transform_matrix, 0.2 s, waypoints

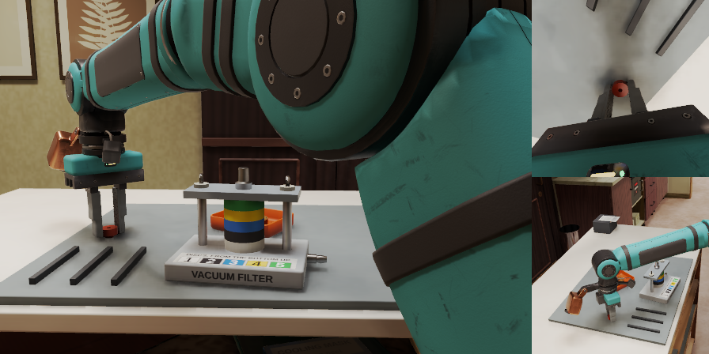R 943 114 29, 0 0 -100, -22 97 0, 26. Base. Camera 219 211 231, 87 -47 -17, -47 -88 0
matrix: -0.975 -0.224 -0.001 0.943 -0.224 0.975 -0.002 0.114 0.002 -0.002 -1.000 0.029; gripper: 0.026
base: 0.000 0.000 0.000

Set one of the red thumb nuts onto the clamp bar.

matrix: -0.973 -0.232 -0.003 0.943 -0.232 0.973 -0.003 0.114 0.003 -0.002 -1.000 0.033; gripper: 0.000
